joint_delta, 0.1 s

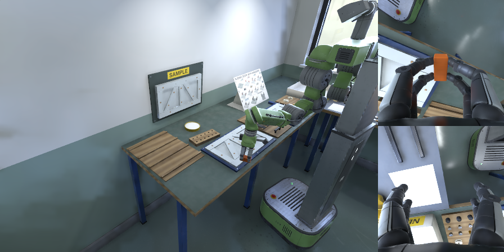R joints 80 -19 88 45 116 152 -54, 150 -602 128, 0 0 -100, 0 100 0, 126, tips 18 -74 147, 18 74 147, -18 74 147, -18 -74 147. L joints 85 -20 86 44 125 142 -18, 115 603 98, 0 0 -100, -54 84 0, 21, tips 19 18 145, 18 -19 145, -18 -19 145, -18 18 146. Torso joints 688. Base. Camera -440 1335 809, 72 -47 -51, -55 -83 0

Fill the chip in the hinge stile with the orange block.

R500495504503499501499500i500500500 L501505497497501499500485t500477489i499535480m499535481r499466482 B502494504
